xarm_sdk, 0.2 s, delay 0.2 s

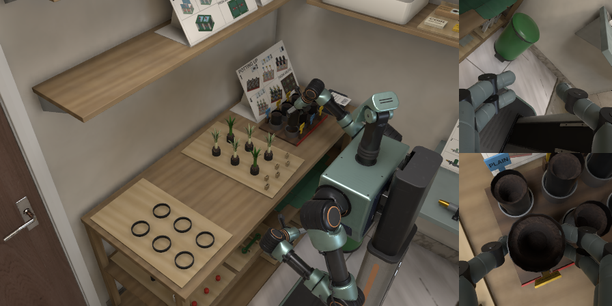R 569 -453 140, 45 -17 -87, -35 -94 1, 50, tips 0 -33 145, 12 34 146, -12 34 146. L 207 51 14, -8 -84 -53, -73 -31 60, 44, tips 0 31 145, 12 -30 147, -12 -30 147. Base. Camera -242 1081 1409, 46 -58 -67, -78 -62 0
right.set_servo_cartesian([569.4, -452.9, 139.6, 179.5, -29.0, -20.1])
right.set_gripper_position(336)
right.move_thumb(0.0, -33.1, 145.1)
right.move_index(11.5, 33.5, 146.3)
right.move_middle(-11.5, 34.1, 146.4)
left.set_servo_cartesian([207.1, 50.8, 14.2, 131.4, -36.5, -32.9])
left.set_gripper_position(298)
left.move_thumb(0.0, 31.4, 145.5)
left.move_index(11.5, -29.9, 146.5)
left.move_middle(-11.5, -29.9, 146.5)
base.move(0.0, 0.0, 0.0)

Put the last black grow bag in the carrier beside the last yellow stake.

right.set_servo_cartesian([566.3, -447.3, 127.4, 179.9, -28.5, -19.7])
right.set_gripper_position(237)
right.move_thumb(0.0, -16.9, 141.3)
right.move_index(11.5, 20.2, 143.5)
right.move_middle(-11.5, 21.2, 144.1)
left.set_servo_cartesian([207.3, 50.8, 14.1, 131.5, -36.5, -32.9])
left.set_gripper_position(301)
left.move_thumb(0.0, 31.1, 145.8)
left.move_index(11.5, -31.0, 146.7)
left.move_middle(-11.5, -31.0, 146.7)
base.move(0.0, 0.1, 0.0)
